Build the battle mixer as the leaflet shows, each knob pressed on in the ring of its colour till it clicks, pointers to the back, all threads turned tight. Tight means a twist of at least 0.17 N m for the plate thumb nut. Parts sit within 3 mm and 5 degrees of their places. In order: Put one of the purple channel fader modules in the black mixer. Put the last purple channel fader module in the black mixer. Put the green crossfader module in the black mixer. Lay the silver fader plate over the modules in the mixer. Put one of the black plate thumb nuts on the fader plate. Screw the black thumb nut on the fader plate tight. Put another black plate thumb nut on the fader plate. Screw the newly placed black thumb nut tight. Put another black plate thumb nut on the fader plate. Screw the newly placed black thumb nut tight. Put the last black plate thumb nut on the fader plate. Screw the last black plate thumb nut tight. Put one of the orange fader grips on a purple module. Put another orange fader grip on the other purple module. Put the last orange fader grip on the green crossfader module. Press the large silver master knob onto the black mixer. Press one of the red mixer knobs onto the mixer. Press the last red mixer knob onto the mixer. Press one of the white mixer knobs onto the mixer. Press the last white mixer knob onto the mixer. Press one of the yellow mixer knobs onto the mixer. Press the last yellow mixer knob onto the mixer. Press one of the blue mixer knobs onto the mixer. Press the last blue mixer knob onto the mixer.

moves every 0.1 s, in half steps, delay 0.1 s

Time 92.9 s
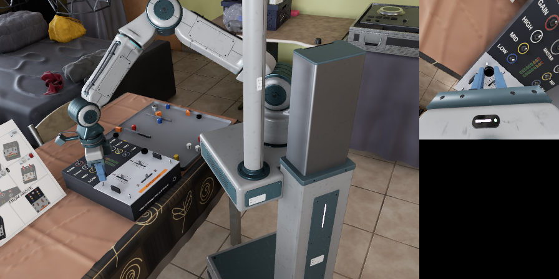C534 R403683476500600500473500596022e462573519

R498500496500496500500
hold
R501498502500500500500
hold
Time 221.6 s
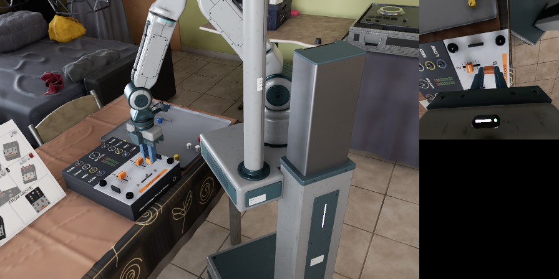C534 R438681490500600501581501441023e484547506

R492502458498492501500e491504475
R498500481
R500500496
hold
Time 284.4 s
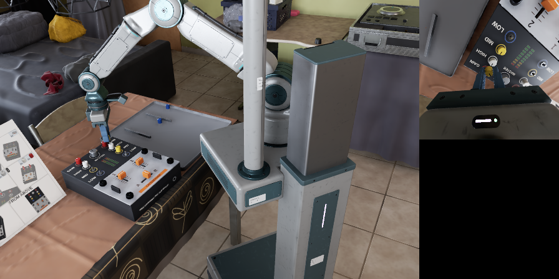C534 R395682525500600500503500400016e466569522

R482498407498590501500
R481498410500588500500
R483500415500582500500
R487502427500572500500
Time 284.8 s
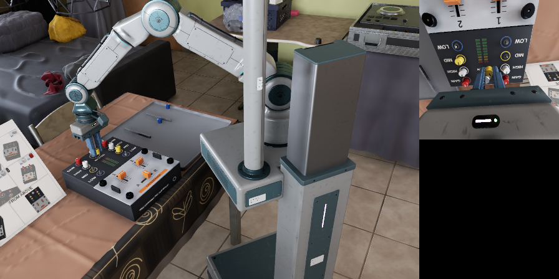C534 R391682505500600500440500420016e462569505

R491506451500550500500
R497512473500526500500
R500510489498512501500
R499502498
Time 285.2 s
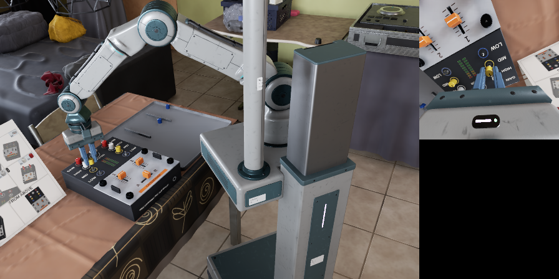C534 R390684496500600500418500443016e460571494

hold
hold
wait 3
R500508500
R500516500500498500500
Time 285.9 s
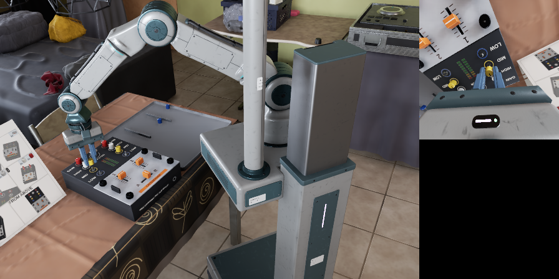C534 R390684496500600499417499444016e460572494

R500520500
R500518500
R502516499
R500514500
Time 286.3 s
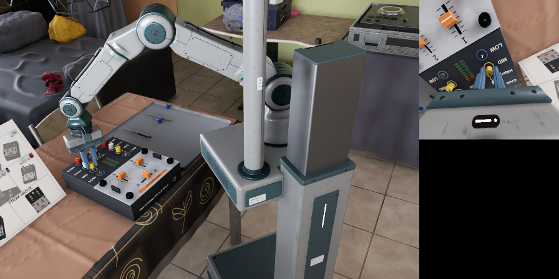C534 R390687496500600499418499443017e459574495

R500508500
R500502500
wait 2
R500506500
R500512500
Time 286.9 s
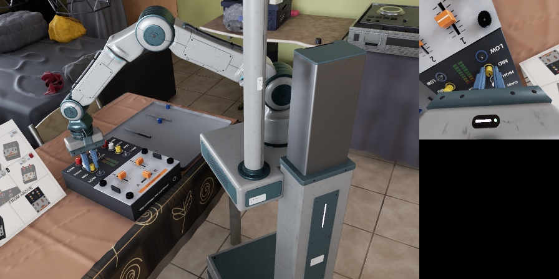C534 R390689496500600499418499443016e458575494

R500518500
R500522500
hold
hold
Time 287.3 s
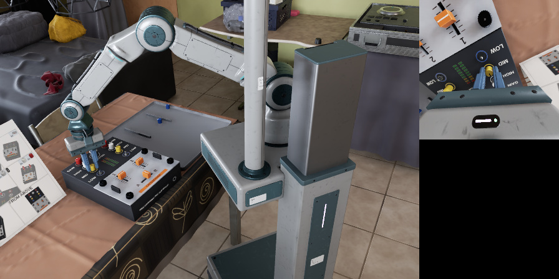C534 R390690496500600499418499443016e458575495

R500514500
R500506500
R500500500
R500496500
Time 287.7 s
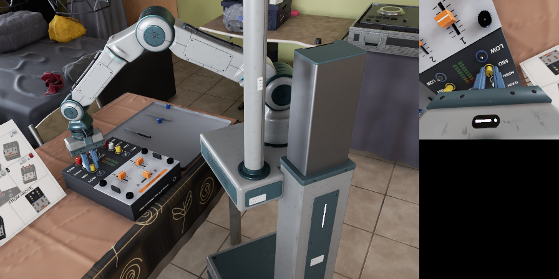C534 R390690496500600499418499443016e458575494

hold
hold
R500494500501500502513
hold
hold
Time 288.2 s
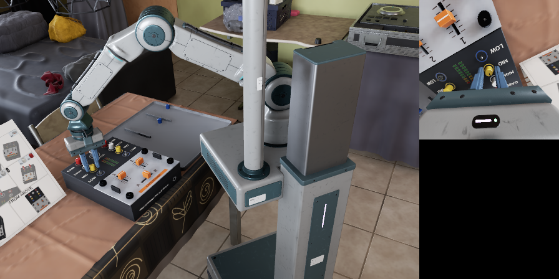C534 R389689496499600500418499443030e458575494

hold
R500494500
R502482499
R505470511500504500500
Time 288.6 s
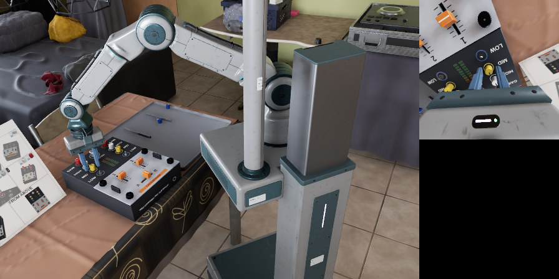C534 R389688496499600500418499443029e459574494

R513462529499510498500
R523470555500518500500
R535488583500528500500
R543504599498536501500
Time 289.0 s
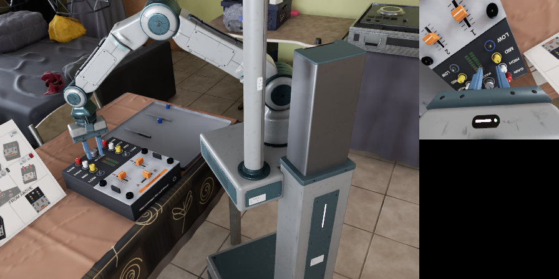C534 R394681507499600500411499455029e463567499

R545508609500540500500
R546510611500540500500e509492540
R546514611500540500500
R546518611500538500500
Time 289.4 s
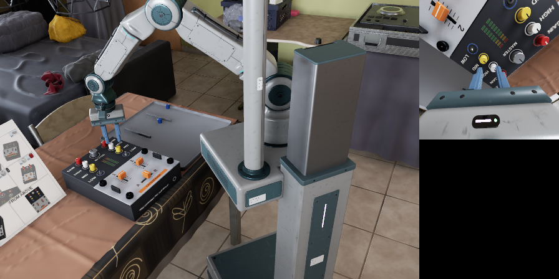C534 R403683528499600500402499480029e465565506

R548522610499538498500
R545526609500538500500
R545528609500538500500
R547528608500538500500
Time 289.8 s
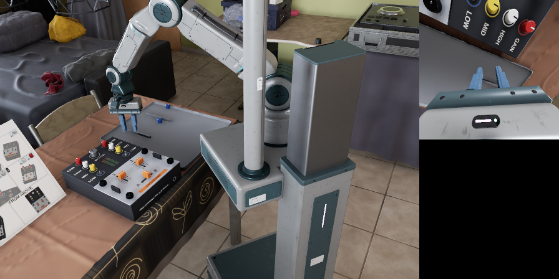C534 R413689552499600499400499509029e467566518

R545528609500540500500
R544530607500538500500
R544528607500538500500
R544526601502536499500
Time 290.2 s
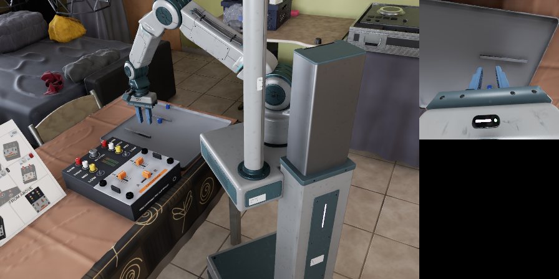C534 R425696579499600499409500542029e468574534

R539524590502532499500
R530518570500524500500
R519512546500516500500
R511506524500510500500
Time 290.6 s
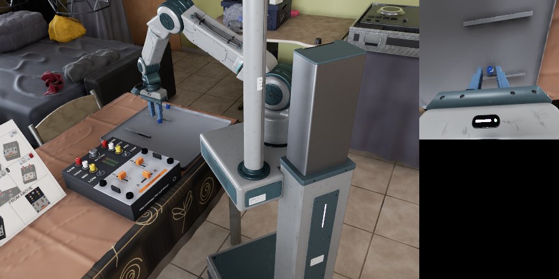C534 R431700593500600499418500557029e469579542

R504502509
hold
hold
hold
hold
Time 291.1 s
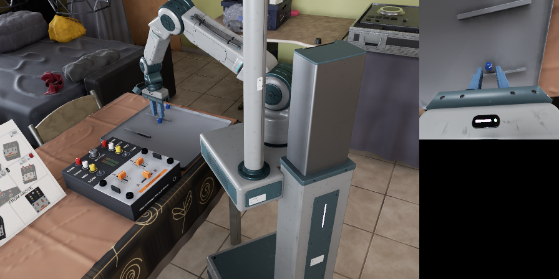C534 R432700595500600499420500560029e469580544

hold
R500514500
R500528500
R500534500
R500530500
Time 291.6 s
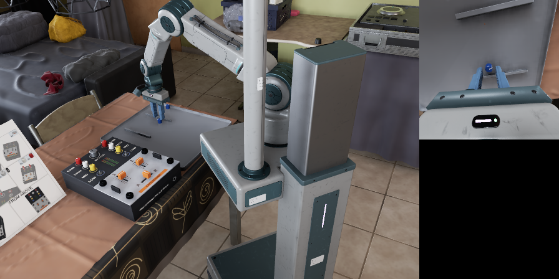C534 R432703595500600499420500560029e468582544

R501518497
hold
hold
hold
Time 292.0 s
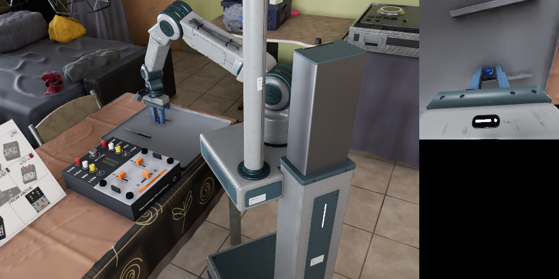C534 R432707595500600499420500560029e467585545

R501500502500500500471
hold
hold
hold
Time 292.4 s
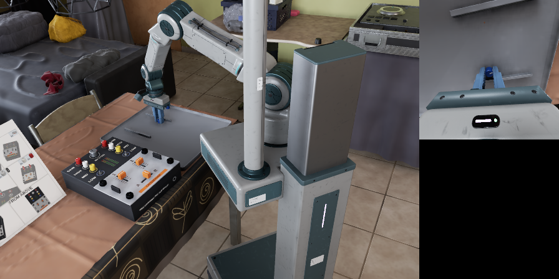C534 R432708595500600499420500560017e468585546

R500498500
R500486500
R498472495
R494460472500504500500
R489454446500506500500
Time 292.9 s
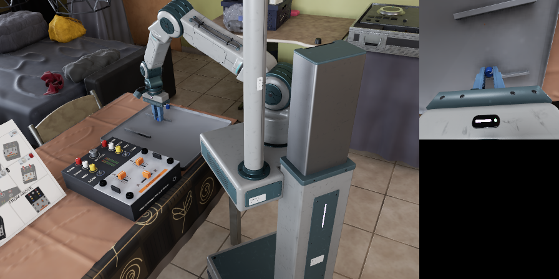C534 R432703594500600500420500560017e468583545

R482458416500510500500
R477468396500512500500
R475472386500514500500
R474472384500514500500
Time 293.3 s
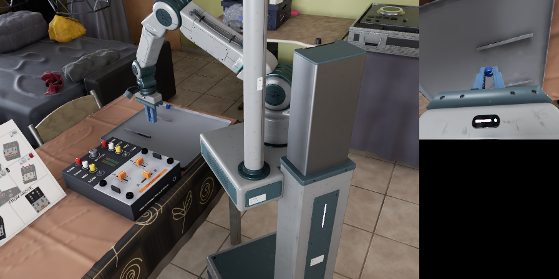C534 R427695575499600500425499566017e467573532

R474472384500514500500
R474472384499514498500
R474472384499514498500
R474472384500514500500
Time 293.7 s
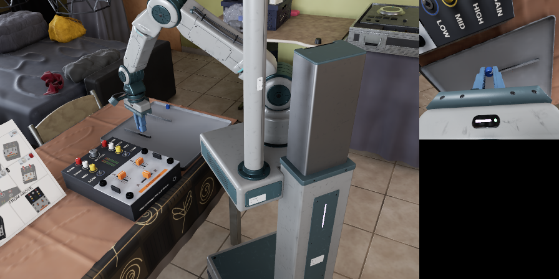C534 R421689549500600500433500574017e466565513

R475472386498514501500
R476472388498512501500
R478478402500512500500
R481488419500510500500
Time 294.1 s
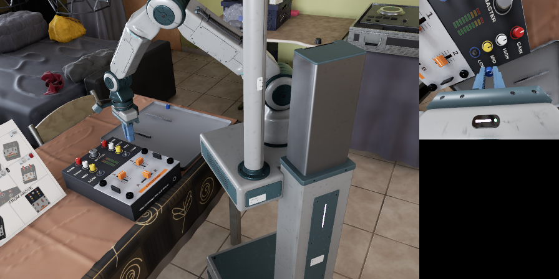C534 R416683525499600500440500580017e469560496

R488504450500506500500
R495514478
R499512494
hold
